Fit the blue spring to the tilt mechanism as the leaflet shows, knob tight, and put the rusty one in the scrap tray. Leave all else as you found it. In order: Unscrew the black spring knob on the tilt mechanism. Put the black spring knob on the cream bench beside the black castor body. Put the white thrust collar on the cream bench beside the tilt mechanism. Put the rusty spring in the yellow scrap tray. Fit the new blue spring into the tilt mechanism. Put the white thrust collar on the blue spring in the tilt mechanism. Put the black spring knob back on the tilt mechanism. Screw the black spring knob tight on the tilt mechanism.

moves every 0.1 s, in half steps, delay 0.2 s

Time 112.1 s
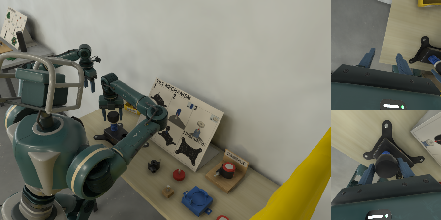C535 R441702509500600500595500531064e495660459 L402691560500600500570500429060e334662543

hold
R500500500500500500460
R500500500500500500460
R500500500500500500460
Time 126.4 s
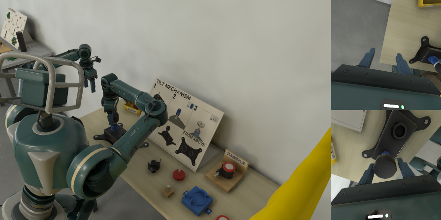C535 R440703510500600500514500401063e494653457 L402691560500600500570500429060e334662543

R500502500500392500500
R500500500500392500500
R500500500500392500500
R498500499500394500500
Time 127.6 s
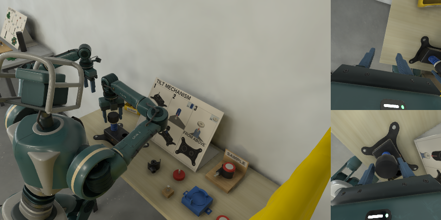C535 R441703510500600500591500541063e495661459 L402691560500600500570500429060e334662543

R500500500500502500460
R496500499500500500460
R496500499500508500490
R496500499500546500490
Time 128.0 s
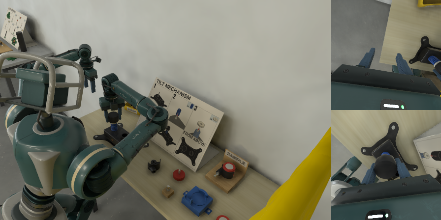C535 R441703510500600500592500540052e495661459 L402691560500600500570500429060e334662543

R496500499500588500490
R496500499500610500500
R496500499500616500500e497478497
R499500497500616500500
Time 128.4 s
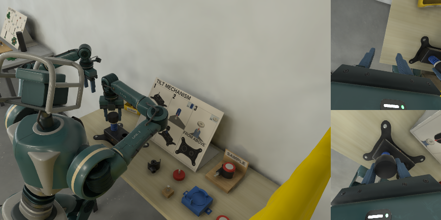C535 R441703510500600500600500500052e495660458 L402691560500600500570500429060e334662543

R499500497500616500500
R499500497500616500500
R499500497500618500500
R499500497500618500500
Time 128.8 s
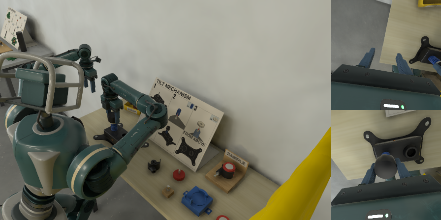C535 R441703510500600500559500419051e495655458 L402692560500600500570500429060e334662543

R499500497500616500500
R499500497500616500500e498478493
R499500497500616500500
R500500496500618500500
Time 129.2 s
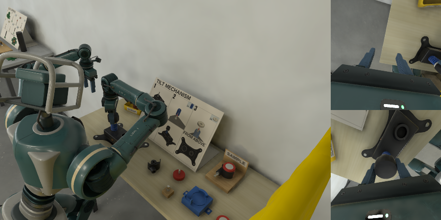C535 R441703510500600500479500402051e494652457 L402691560500600500570500429060e334662543

R500500496500616500500
R500500496500616500500e495472492
R500500496500616500500
R500500496500616500500
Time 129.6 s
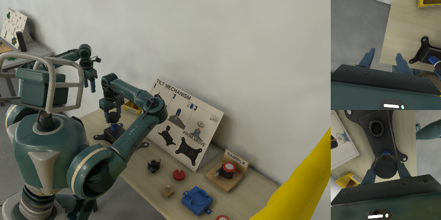C535 R441703510500600500419500441051e493649456 L402692560500600500570500429060e334662543

R500500496500616500500
R500500496500616500500
R498500495500616500500
R498500495500616500500
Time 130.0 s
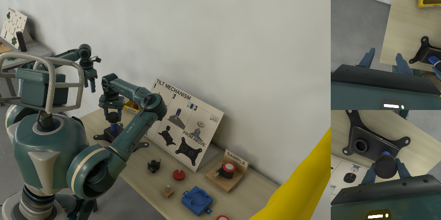C535 R441703510500600500402500521051e492643455 L402692560500600500570500429060e334662543

R498500495500616500500e482464491
R498500495500618500500
R498500495500616500500
R498500495500616500500
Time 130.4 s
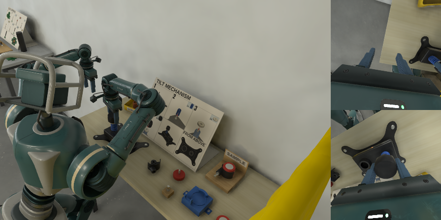C535 R441704510500600500450500587051e489637453 L402691560500600500570500429060e334662543

R497498497500616500500
R497498497500616500500
R497498497500610500500
R499498497500570500500
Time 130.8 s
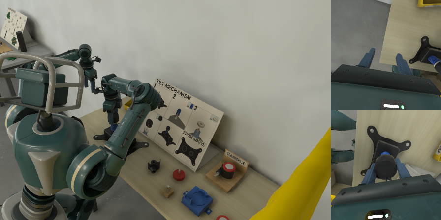C535 R441704510500600500541500591051e483629451 L402692560500600500570500429060e334662543

R499498497500528500500
hold
hold
R499498497500502500514
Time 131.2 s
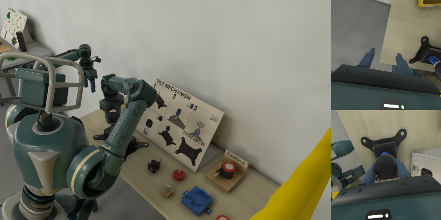C535 R441704510500600500567500574051e481627451 L402691560500600500570500429060e334662543

R499498497500500500512
hold
hold
R500500500500494500500
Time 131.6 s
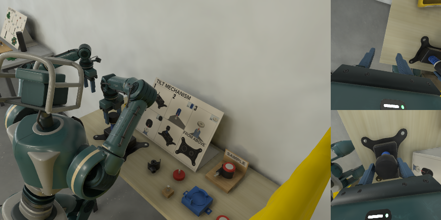C535 R441703509500600500567500574063e481627450 L402691560500600500570500429060e334662543

R500500500500458500500
R500500500500418500500
R500502500500396500500
R500502500500394500500
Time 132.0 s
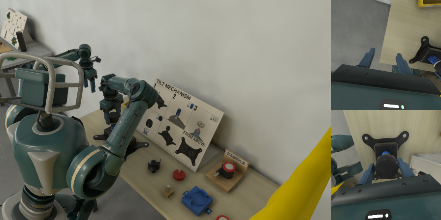C535 R441703509500600500542500591063e483629451 L402691560500600500570500429060e334662543

R500500500500392500500
R499500502500392500500
R500500500500392500500
R500502500500394500500
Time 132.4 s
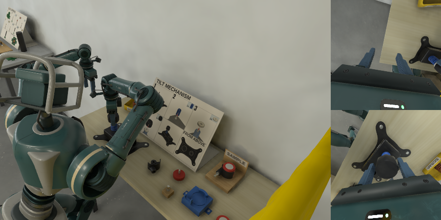C535 R441703509500600500475500597063e487634452 L402691560500600500570500429060e334662543

R500500500500394500500
R500500500500392500500
R500500500500392500500
R500502500500392500500
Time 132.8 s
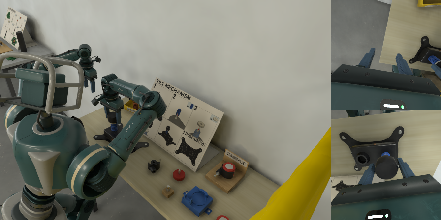C535 R441703509500600500409500542063e491642454 L402691560500600500570500429060e334662543

R500500500500392500500e504518506
R500500500500394500500
R498500499500392500500
R498500499500392500500
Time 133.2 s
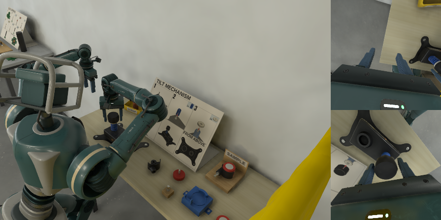C535 R441703509500600500403500475063e493645455 L402691560500600500570500429060e334662543

R500500500500392500500
R500500500500392500500
R500502500500392500500
R500500500500394500500
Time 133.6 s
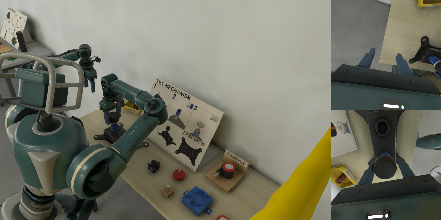C535 R441703509500600500458500409063e494651456 L402691560500600500570500429060e334662543

R500500500500394500500
R500500500500392500500
R498502499500392500500
R500500500500392500500
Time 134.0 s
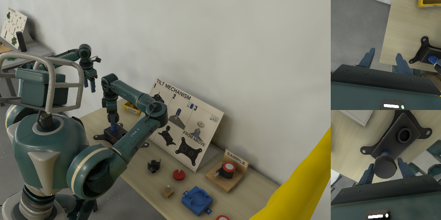C535 R441703509500600500525500403063e495654457 L402691560500600500570500429060e334662543

R499500502500394500500
R500500500500392500500
R500500500500392500500
R500500500500400500500
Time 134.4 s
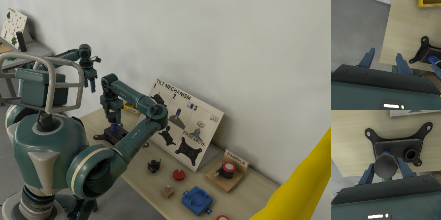C535 R441704509500600500591500458063e495658458 L402691560500600500570500429060e334662543

R500500500501436498500
hold
R500500500500496500500
R500500500500500500460
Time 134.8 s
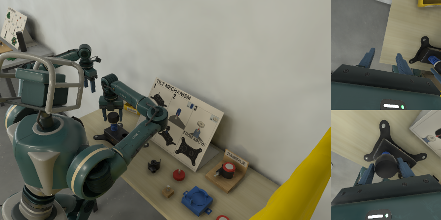C535 R441703509500600500600500505063e495660459 L402691560500600500570500429060e334662543

R500500500500500500460
R500500500500500500460
R500500500500500500460
R498500499499500502490
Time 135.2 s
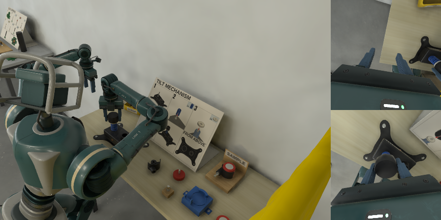C535 R441704510500600500600500505052e495660459 L402691560500600500570500429060e334662543

R498500499499500502490
R498500499500508500490
R498500499499546502500e498488499
R498500499499588502500
R498500499499608502500
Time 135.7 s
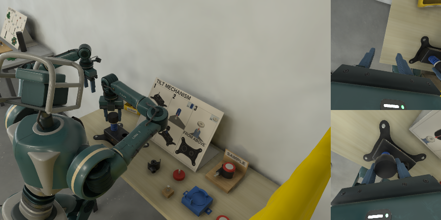C535 R441704510500600500600500499051e495659458 L402691560500600500570500429060e334662543

R498500499500612500500
R498500499500612500500
R500500500502612501500
R501500498502612501500
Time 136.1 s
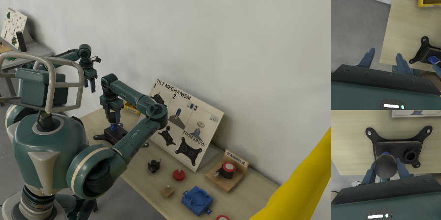C535 R441704510500600500578499437051e495657458 L402691560500600500570500429060e334662543

R501500498502612501500e501478492
R501500498502614501500
R501500496502614501500
R501500496502612501500
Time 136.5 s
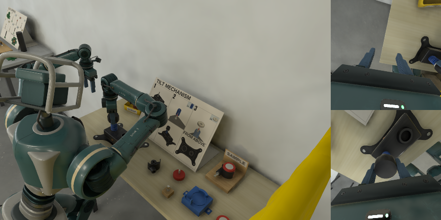C535 R440704510500600499497499400051e494652457 L402692560500600500570500429060e334662543

R501500496502612501500
R501500496502612501500
R500500494503614499500e495472492
R500500494501614498500
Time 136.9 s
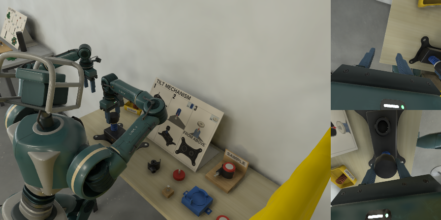C535 R441704510500600499425499434051e493649456 L402692560500600500570500429060e334662543

R500500494501612498500
R500500494501612498500
R498500493500612500500
R498500493498612499500e486466493
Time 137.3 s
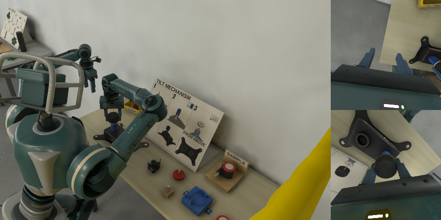C535 R441704510499600500401499510051e492644455 L402692560500600500570500429060e334662543

R498500493498612499500
R496500492498612499500
R496500494500612500500
R496500494500612500500
